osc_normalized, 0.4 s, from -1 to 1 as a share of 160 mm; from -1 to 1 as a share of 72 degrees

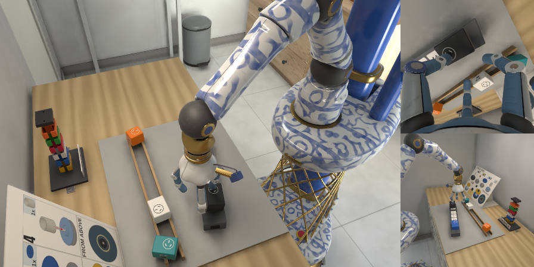R 546 -50 103, -1 0 -100, 99 -15 -1, 66, tips 0 -41 146, 35 20 146, -35 20 146. Base. Camera 870 264 768, -51 -49 -71, -69 72 0

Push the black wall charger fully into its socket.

[0.001, 0.002, -0.084, 0.000, 0.000, 0.000, 0.07, 0.000, 0.006, 0.004, 0.000, 0.000, 0.000, 0.000, 0.000, 0.000, 0.000, 0.000, 0.000]
